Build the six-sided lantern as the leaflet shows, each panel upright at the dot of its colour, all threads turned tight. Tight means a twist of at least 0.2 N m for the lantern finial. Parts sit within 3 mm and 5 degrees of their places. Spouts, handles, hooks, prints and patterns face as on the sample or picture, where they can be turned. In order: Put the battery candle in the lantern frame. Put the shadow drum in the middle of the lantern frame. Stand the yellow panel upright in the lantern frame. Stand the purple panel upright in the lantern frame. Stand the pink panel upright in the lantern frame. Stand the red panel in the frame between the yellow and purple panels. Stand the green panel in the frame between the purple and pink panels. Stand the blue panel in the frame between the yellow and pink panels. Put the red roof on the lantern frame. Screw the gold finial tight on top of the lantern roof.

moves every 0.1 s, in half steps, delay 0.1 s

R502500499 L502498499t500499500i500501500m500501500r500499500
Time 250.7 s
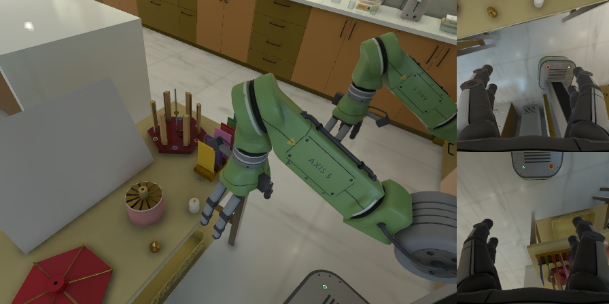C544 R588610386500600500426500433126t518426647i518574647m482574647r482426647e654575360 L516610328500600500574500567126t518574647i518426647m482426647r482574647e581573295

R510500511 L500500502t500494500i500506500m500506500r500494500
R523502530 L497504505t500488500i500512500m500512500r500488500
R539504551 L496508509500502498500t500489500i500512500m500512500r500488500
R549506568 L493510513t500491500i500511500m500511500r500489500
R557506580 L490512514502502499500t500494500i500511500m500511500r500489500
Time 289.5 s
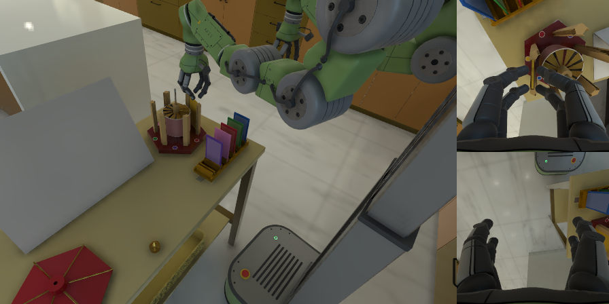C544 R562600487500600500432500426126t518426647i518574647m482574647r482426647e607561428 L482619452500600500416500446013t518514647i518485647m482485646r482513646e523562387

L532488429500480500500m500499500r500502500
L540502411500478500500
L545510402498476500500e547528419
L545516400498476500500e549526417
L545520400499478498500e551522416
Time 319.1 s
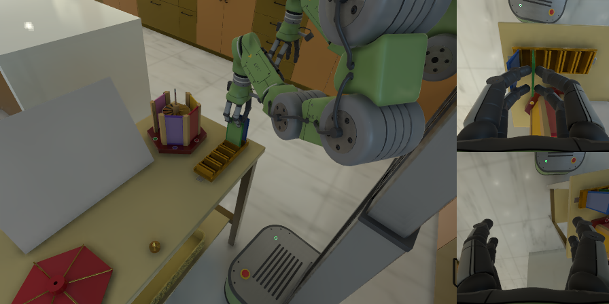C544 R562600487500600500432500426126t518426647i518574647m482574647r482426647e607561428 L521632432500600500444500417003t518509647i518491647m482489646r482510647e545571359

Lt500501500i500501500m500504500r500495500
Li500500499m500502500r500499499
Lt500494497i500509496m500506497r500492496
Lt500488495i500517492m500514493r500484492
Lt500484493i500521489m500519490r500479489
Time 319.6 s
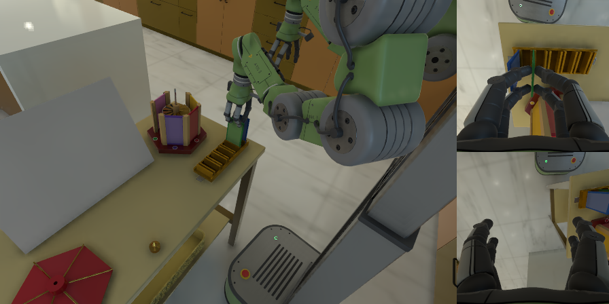C544 R562600487500600500432500426126t518426647i518574647m482574647r482426647e607561428 L521632432500600500444500417000t518508646i518492647m482491646r482507647e545571359

L500486498
L500464498t500487494i500521490r500481490
L499442498500502500500i500521489
L497424497500506500500
L491412496500508500500e493478511
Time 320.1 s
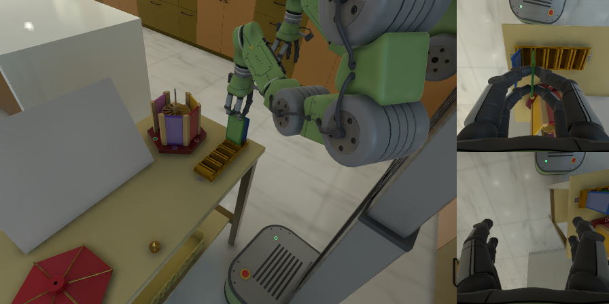C544 R562600487500600500432500426126t518426647i518574647m482574647r482426647e607561428 L521623432500600500443500418000t518507646i518493646m482492646r482506646e545568359

L477406494500510500500e487482518
L458406494498512500500e482476524
L442414492498514500500e474470529
L427428488500514500500
L415442485500512500500
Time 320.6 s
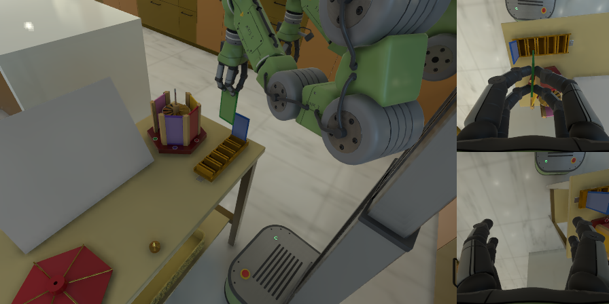C544 R562600487500600500432500426126t518426647i518574647m482574647r482426647e607561428 L510599430500600500434500425000t518507646i518493646m482492646r482506646e541561363

L407456484498510500500
L402462486500510500500
L401466490500512502500
L401468492500512502500
L402468499500510502500
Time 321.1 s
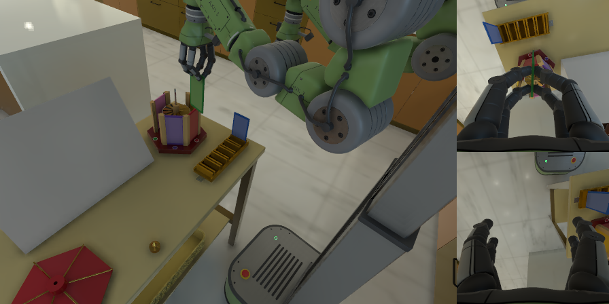C544 R562600487500600500432500426126t518426647i518574647m482574647r482426647e607561428 L483588428501600499426500433000t518507646i518493646m482492646r482506646e529552370

Re500502502 L404468507500510502500e436462536
L407474516501510502500e437462538
L414484522501510502500e440466537
L431506522501510502500e451482531
L451530517501512502500e466502521
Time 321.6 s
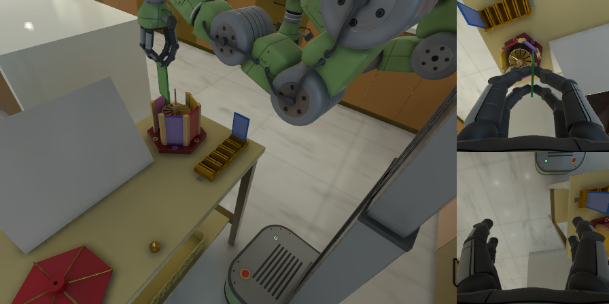C544 R562600487500600500432500426126t518426647i518574647m482574647r482426647e607562428 L458581431501600499420500440000t518507646i518493646m482492646r482506646e512542380

L470548511501510502500e481520512
Re497498503 L486550505501508502500e493534504
L498538501
L502518499501502502500
hold
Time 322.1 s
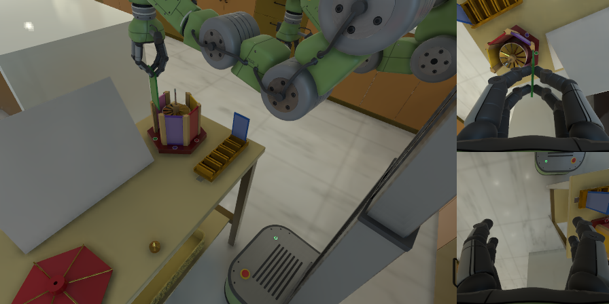C544 R562600486500600500432500426126t518426647i518574647m482574647r482426647e607562428 L451592434501600499416500446000t518507646i518493646m482492646r482506646e506545383

hold
hold
L500502500500498500500
L500506500500496500500
L500516500
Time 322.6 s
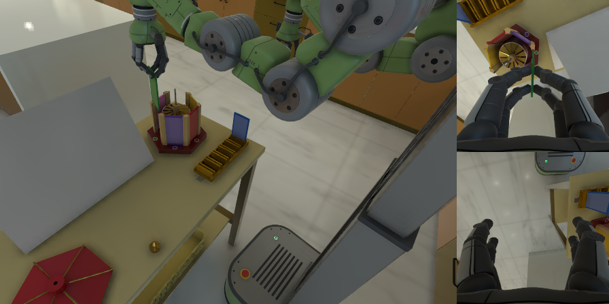C544 R562600487500600500432500426126t518426647i518574647m482574647r482426647e607562428 L451593434501600499416500446000t518507646i518493646m482492646r482506646e507546383

L502528499500498500500
L502542499
L502558499
L502578499
L502592499
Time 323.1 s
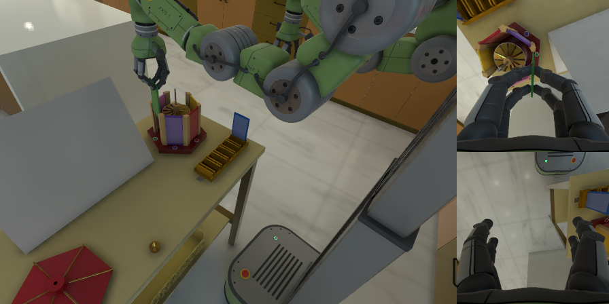C544 R562600486500600500432500426126t518426647i518574647m482574647r482426647e607562428 L451605434501600499417500444000t518507646i518493646m482492646r482506646e507552383

L500590498
L500578498t500486493i500521489m500517492r500482491
L503558497
L502538499
L502518499
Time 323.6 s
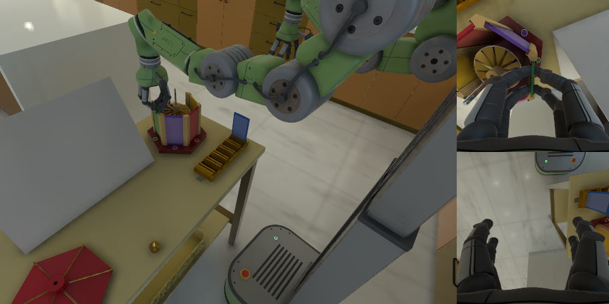C544 R562600487500600500432500426126t518426647i518574647m482574647r482426647e607562428 L451626434501600499417500445000t518507646i518493646m482492646r482506646e508562382

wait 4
L502500499t500493497i500511495m500509496r500491496
Lt499500500i500501500m500501500r500499500
Lt500501500i500499500m500499500r500501500
Lt500501500i500498500m500498500r500501500
L500502498t500502499r500502499
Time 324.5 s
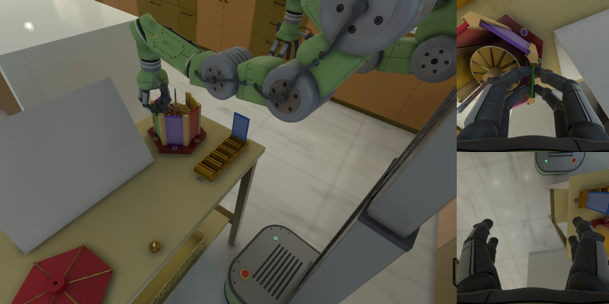C544 R562600486500600500432500426126t518426647i518574647m482574647r482426647e607562428 L451628434501600499417500444001t518508647i518491647m482491646r482508647e508563382

L500496498t500502500i500497500m500497500r500502500
L500474498t500506500i500494500m500494500r500507500
L502448499t500503500i500497500m500496500r500504500
L509422498500496500500t500504500i500496500m500496500r500505500
L516412494500492500500m500499500
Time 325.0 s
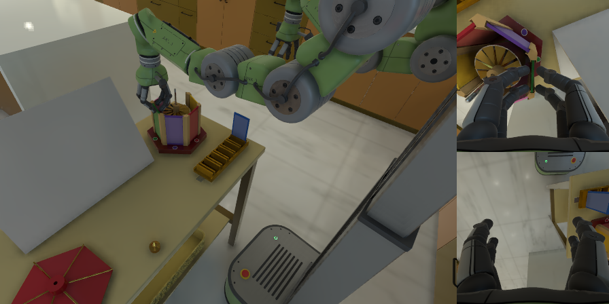C544 R562600487500600500432500426126t518426647i518574647m482574647r482426647e607562428 L451623434500600499417500444011t518514647i518486647m482486646r482513647e508561382

L531426491500490500500t500502500
L548450487498488500500
L572478485498488500500
L590500485500488498500
L601510492500488498500
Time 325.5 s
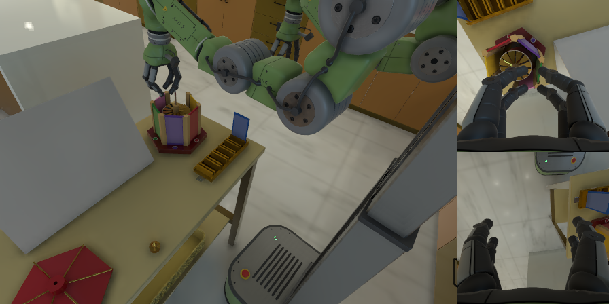C544 R562600487500600500432500426126t518426647i518574647m482574647r482426647e607562428 L462607432499600499422499437015t518516646i518484647m482484646r482516647e516557378

L605514499499488498500
L605518507499488498500
L604518513500488498500
L605518517500488498500
L604518519499490498500
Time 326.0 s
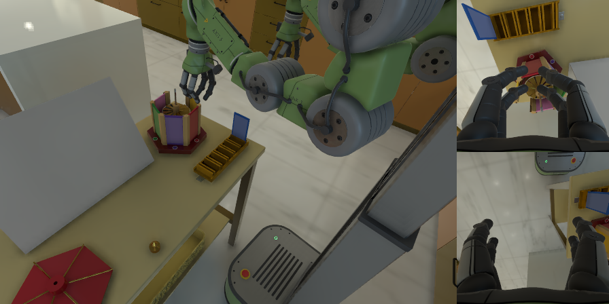C544 R562600487500600500432500426126t518426647i518574647m482574647r482426647e607562428 L490610432500600500430500428015t518516646i518484647m482484646r482516647e532561369

L604520521500488498500
L602524521500488500500
L598530520500488498500
L588536517500488498500
L563540511500490498500
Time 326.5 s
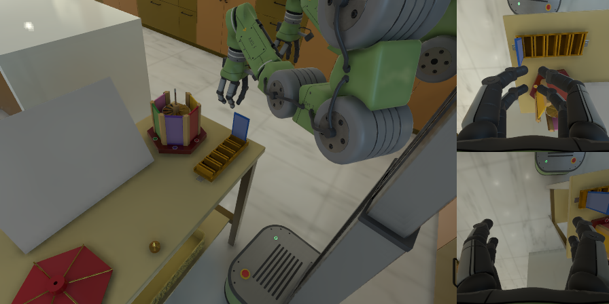C544 R562600487500600500432500426126t518426647i518574647m482574647r482426647e607562428 L517616438499600500439499421016t518516646i518484647m482484646r482516647e542562366

L535536507500492498500
L514522501
L504506499502500500500
hold
hold
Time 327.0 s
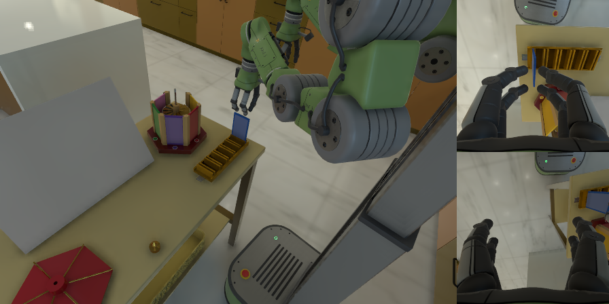C544 R562600487500600500432500426126t518426647i518574647m482574647r482426647e607562428 L527624440500600500443499418016t518516646i518484647m482484646r482516647e545565366

L500516498
L500534498t500497500i500503500m500502501r500497500
L500536498t500495500i500505500m500504501r500495500
L500530498i500505500m500504500r500495500
L500518498t500495500i500505500m500506500r500495500
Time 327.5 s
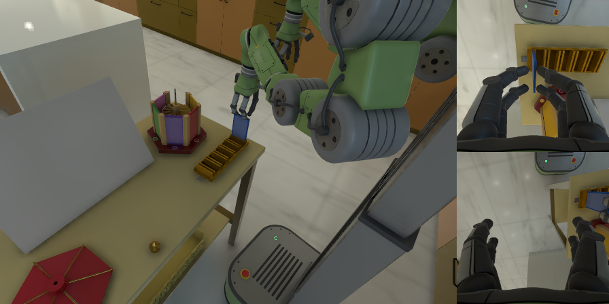C544 R562600487500600500432500426126t518426647i518574647m482574647r482426647e607562428 L527630440500600500443500418011t518513646i518486647m482486647r482514647e545567365

L500504498t500495500i500506500m500506500r500495500
Lt500495500i500506500m500505500r500495500
Lt501500500i500501500m500506500r500495500
Lt500495497i500508496m500508496r500493496
Lt500490495i500515492m500515492r500486492
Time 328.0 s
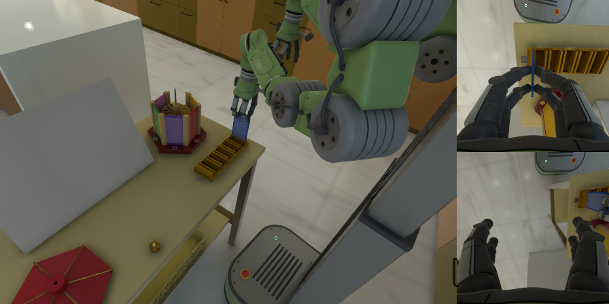C544 R562600487500600500432500426126t518426647i518574647m482574647r482426647e607562428 L527632440500600500443500418001t518508647i518491648m482491648r482508648e545568365

Lt500486493i500520489m500520489r500480489
Lm500519490r500481490
L500486498m500518490
L500462498
L500436498500496500500
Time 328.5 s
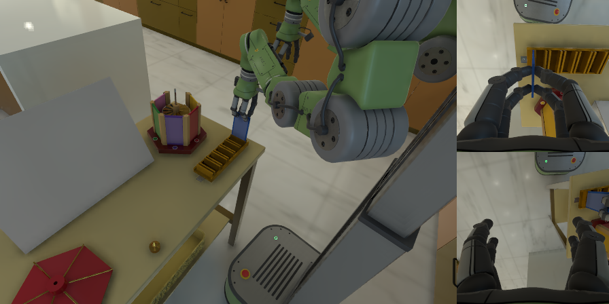C544 R562600487500600500432500426126t518426647i518574647m482574647r482426647e607562428 L527631440500600500443500418000t518507646i518493646m482493646r482507646e545568365

L499418498500490500500
L491406502500484500500
L480400505499478498500
L463400509499476498500
L445408515498474500500
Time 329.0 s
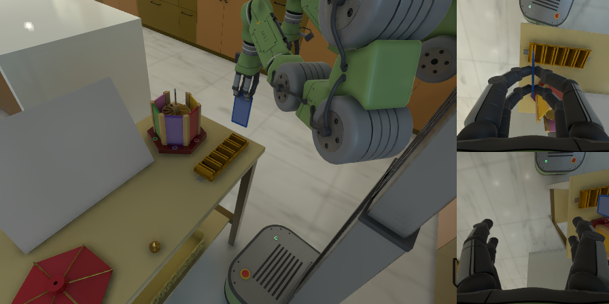C544 R562600486500600500432500426126t518426647i518574647m482574647r482426647e607562428 L525608441500600500453500412000t518507646i518493646m482493646r482507646e544557367

L428422524500472500500
L415442529500474500500
L406462531500476502500
L400480531500476502500
L397492533502478500500
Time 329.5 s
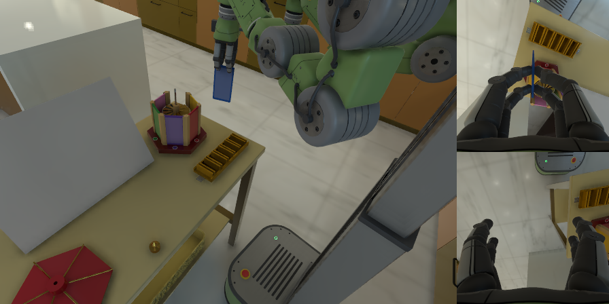C544 R562600487500600500432500426126t518426647i518574647m482574647r482426647e607562428 L504590448501600499476500403000t518507646i518493646m482493646r482507646e534546380

L397498534502480500500
L397504533501480502500
L397508533501480502500
L413512528501482502500
L438516520503484503500
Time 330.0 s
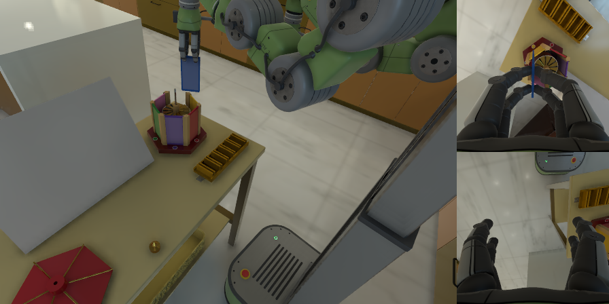C544 R562600487500600500432500426126t518426647i518574647m482574647r482426647e607562428 L475590458502600499496499400000t518507646i518493646m482493646r482507646e516538395

L465516510503490503500
L487508501
L500502498
hold
hold
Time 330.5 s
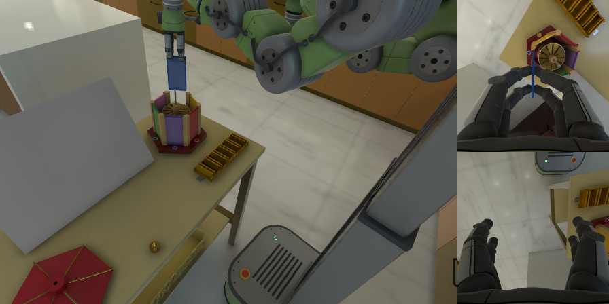C544 R562600487500600500432500426126t518426647i518574647m482574647r482426647e607562428 L466592461501600500504500400000t518507646i518493646m482493646r482507646e510536399

hold
hold
L500502498
L502502499
hold
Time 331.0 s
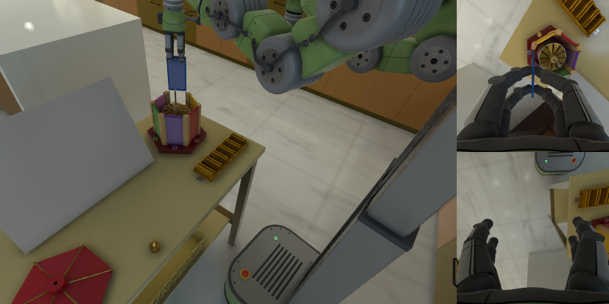C544 R562600487500600500432500426126t518426647i518574647m482574647r482426647e607562428 L466593462501600500504500400000t518507646i518493646m482493646r482507646e510537399

hold
hold
L500502498
L499508498e498512501
L499516498
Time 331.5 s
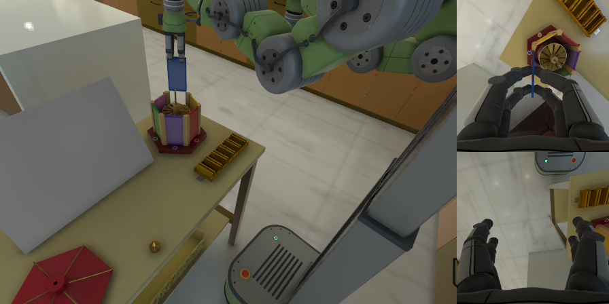C544 R562600487500600500432500426126t518426647i518574647m482574647r482426647e607562428 L466594462501600500504500400000t518507646i518493646m482493646r482507646e510537399

L501526496
L503540497
L503560497
L500578498
L500592498
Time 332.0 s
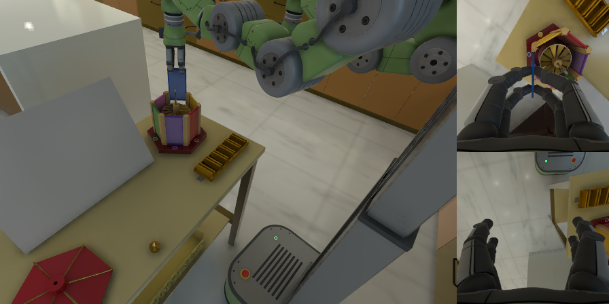C544 R562600487500600500432500426126t518426647i518574647m482574647r482426647e607562428 L466606462501600500504500400000t518507646i518493646m482493646r482507646e510543399

L500590498
L503578497
L503558497
L503538497
L500518498
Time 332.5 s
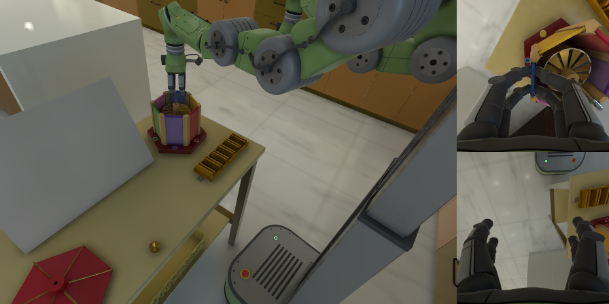C544 R562600487500600500432500426126t518426647i518574647m482574647r482426647e607562428 L466627462501600499504499400000t518507646i518493646m482493646r482507646e510552399

hold
Li501518491m501517492r501481491
hold
Lt500490495i501514493m501513493r501486493
Lt500497499i500505498m500505498r500495498
L501502496t500501500i500499500m500499500r500501500
Lt500501500i500499500m500499500r500501500
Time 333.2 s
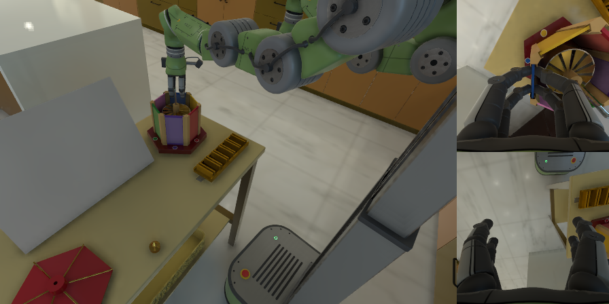C544 R562600487500600500432500426126t518426647i518574647m482574647r482426647e607562428 L466628462501600500504500400000t518508646i518492646m482492646r482508646e510553400

Lt500502500i500498500m500498500r500502500
Lt500502500i500498500m500498500r500502500
L502494499t500506500i500494500m500494500r500505500
L502470499t500505500r500505500e502498499
L501442496t500502500i500498500m500497500r500502500
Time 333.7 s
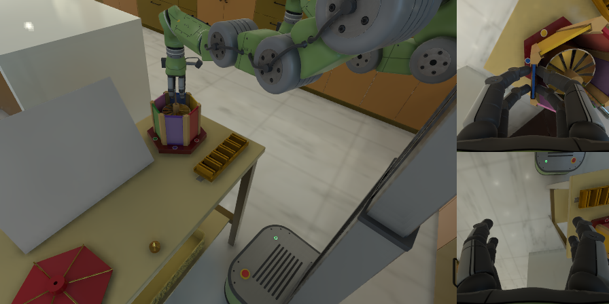C544 R562600487500600500432500426126t518426647i518574647m482574647r482426647e607562428 L466628462501600500504500400009t518513646i518488646m482488646r482512646e510553399

L500416492500498500500t500505500i500494500m500494500r500506500
L496400483500496500500t500510500i500490500m500490500r500510500
L488408466t500509500
L480426448500496500500
L469454424e492500459
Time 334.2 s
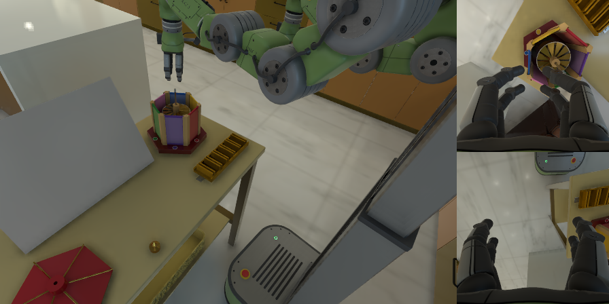C544 R562600487500600500432500426126t518426647i518574647m482574647r482426647e607562428 L464605457500600501506501400030t518523646i518477647m482477646r482522646e511548396

L461480406498496500500e490514450
L457506399e491522446
L459522397499496498500e492528447
L464528396e495534445
L467528397498498500500
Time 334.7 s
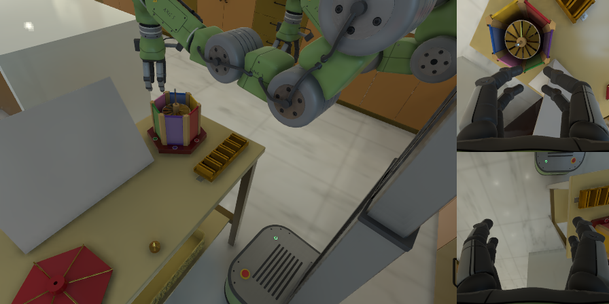C544 R562600486500600500432500426126t518426647i518574647m482574647r482426647e607562428 L453604432501600501510501400032t518524646i518476647m482476646r482524646e509552381

L470530396498498501500
L472530396500496502500
L474530397
L474530395498498500500
L476530395498496500500
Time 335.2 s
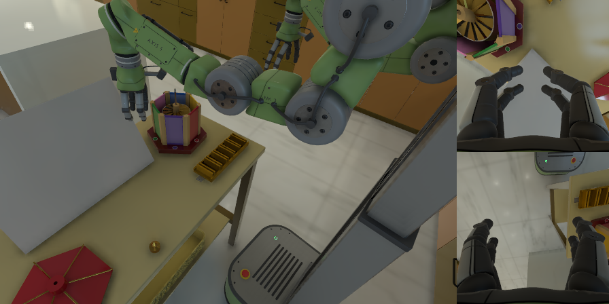C544 R562600486500600500432500426126t518426647i518574647m482574647r482426647e607562428 L444613403500600501512501401032t518524646i518476647m482476646r482524646e511561366

L476530397
L476528397
L478528396498498501500
L480530396498496501500
L480530396
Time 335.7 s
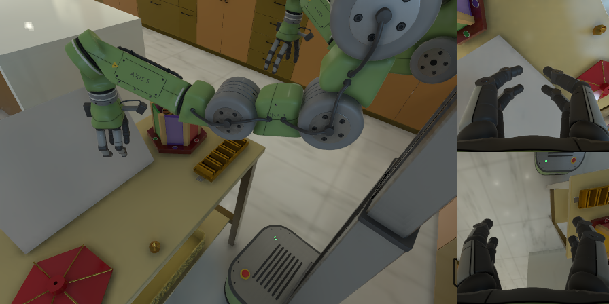C544 R562600486500600500432500426126t518426647i518574647m482574647r482426647e607562428 L437621375500600500514500401032t518524646i518476647m482476646r482524646e511567355

L480528396500498500500
L480528396500496500500
L480528396
L481528394498498501500
L482528395498498501500
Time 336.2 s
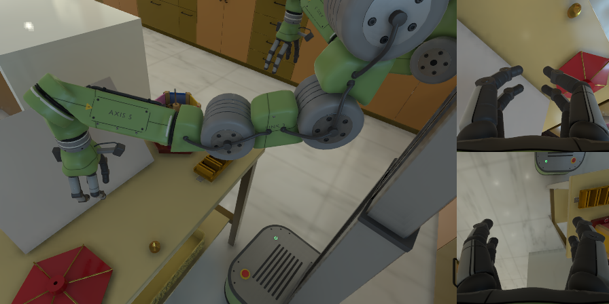C544 R562600486500600500432500426126t518426647i518574647m482574647r482426647e607562428 L431630346501600501517501401032t518524646i518476647m482476646r482524646e508570344

L482528397500496502500
L482528397
L482528399498498501500
L482528399498498501500
L483526403498496501500
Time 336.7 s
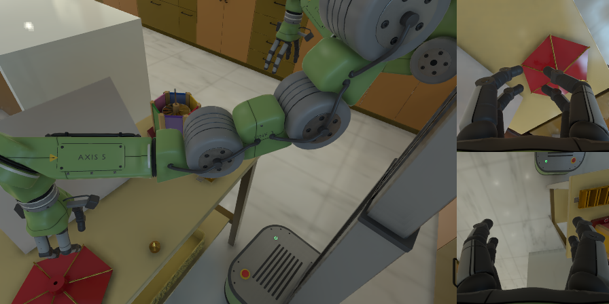C544 R562600486500600500432500426126t518426647i518574647m482574647r482426647e607562428 L425638317501600501519500402032t518524646i518476647m482476646r482524646e501570333

L486520421
L491514444
L496506472
hold
hold
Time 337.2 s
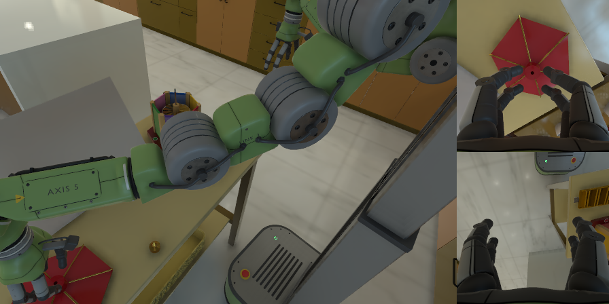C544 R562600486500600500432500426126t518426647i518574647m482574647r482426647e607562428 L422643301501600500521500402032t518524646i518476647m482476646r482524646e494567324

hold
hold
hold
L502496500
L502494500
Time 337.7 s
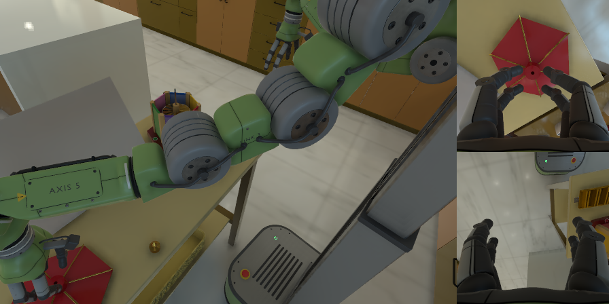C544 R562600486500600500432500426126t518426647i518574647m482574647r482426647e607562428 L422643301500600500521500402032t518524646i518476647m482476646r482524646e494567324

hold
hold
hold
L502520500
L502542499t500498500i500503500m500502500r500498500
L502546499t500492500i500508500m500508500r500492500
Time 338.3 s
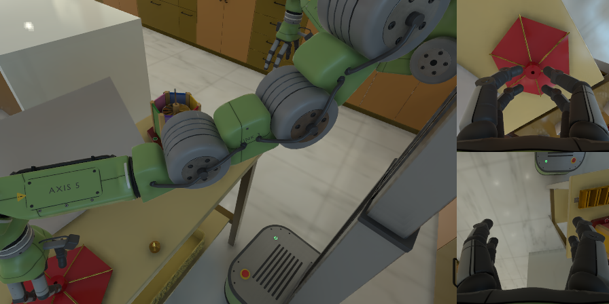C544 R562600486500600500432500426126t518426647i518574647m482574647r482426647e607562428 L422644301500600500521500402032t518524646i518476647m482476646r482524646e494567324

L502536500t500497499i500504499m500504499r500496499
L502518500t500486495i500520492m500520492r500480492
Lt500497500i500503500m500503500r500497500
Lt500499502i500496502m500501502r500499502
L504496501t500500501i500502500m500502500r500498500
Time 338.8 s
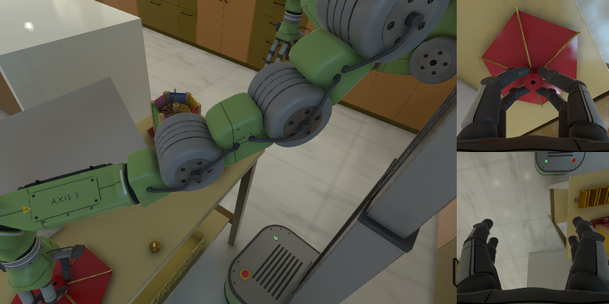C544 R562600486500600500432500426126t518426647i518574647m482574647r482426647e607562428 L422653301500600500521500402011t519514644i518487644m482487644r482513644e492568324

Lt500485493i500524488m500523489r500477489
Lt500475485i500537477m500536477r500465477
L502494500t500483491i500525487m500524487r500475486
L503474503500498500500t499484492i500525488m500523488r500474486
L506452510500496500500r500473486
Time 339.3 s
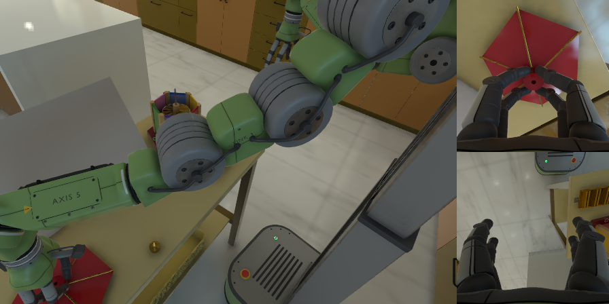C544 R562600486500600500432500426126t518426647i518574647m482574647r482426647e607562428 L422652301500600500521500402006t520510643i518489644m482491643r482511644e492568324

L513436532500494500500t498484492i500528485m500525486r500473485e528510521
L521428557500490500500t498482491i500530483m500527484r500470483e536518531
L526430572500488500500t498481490i500531482m500528483r500469482
L527438583502488500500t498482491i500530483m500527484r500471483
L530446588502490499500t498484492i500528485m500525486r500473485
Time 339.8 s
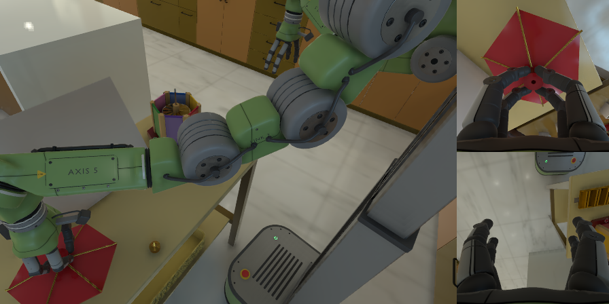C544 R562600486500600500432500426126t518426647i518574647m482574647r482426647e607562428 L425636312499600499528500404005t520509644i518489644m482492644r482511644e501571330

L530450588500490498500t498486493i500526486m500523487r500474486
L530452590500490498500t498487493i500525487m500521488r500476487
L529454592502490499500t498487494i500523488m500520489r500477488
L531456592502488499500t498488494i500522489m500519490r500478489
L533458594500488498500m500518490
